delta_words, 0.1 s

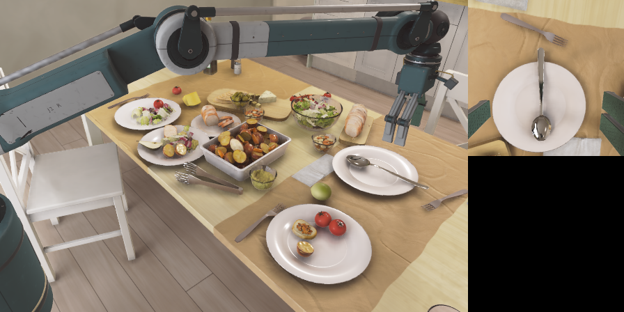R 507 581 933, -1 99 -13, -67 -10 -73, 164. Camera 756, 0 58 82, 100 0 0

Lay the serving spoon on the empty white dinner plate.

done
